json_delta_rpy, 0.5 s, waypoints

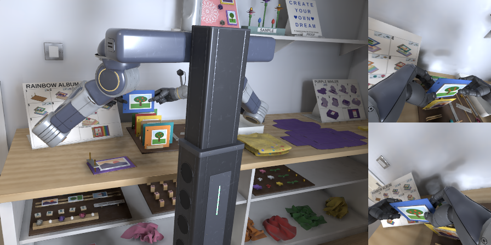R 545 -132 200, 17 89 -42, 98 -19 1, 1, tips 15 39 124, 23 55 125, 7 54 126, -10 42 56, -22 42 51. L 566 -2 200, -14 -89 -42, -99 14 3, 15, tips 15 -32 125, 24 -62 126, 6 -62 125, -10 -40 66, -21 -39 60. Base. Camera -763 532 556, 79 -53 -30, -54 -84 6

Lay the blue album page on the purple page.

{"right": {"position": {"x": 0.0, "y": -0.1, "z": 0.0}, "grip": 0.00, "thumb": {"thumb_x": 2.2, "thumb_y": 20.1, "thumb_z": -8.5}, "index": {"index_x": -1.9, "index_y": -10.0, "index_z": -4.1}, "middle": {"middle_x": -1.1, "middle_y": -10.6, "middle_z": -5.1}, "ring": {"ring_x": -0.2, "ring_y": 0.3, "ring_z": -0.2}, "little": {"little_x": 0.4, "little_y": 0.0, "little_z": -0.1}}, "left": {"position": {"x": 0.2, "y": -0.1, "z": -0.3}, "grip": 0.00, "thumb": {"thumb_x": 0.0, "thumb_y": -11.2, "thumb_z": 0.0}, "index": {"index_x": 0.0, "index_y": 11.7, "index_z": 0.1}, "middle": {"middle_x": 0.0, "middle_y": 10.1, "middle_z": 0.1}, "ring": {"ring_x": -0.1, "ring_y": 0.0, "ring_z": 0.0}, "little": {"little_x": 0.2, "little_y": 0.1, "little_z": 0.0}}, "base": {"forward": -0.1, "left": 0.0, "turn_left": 0.0}}
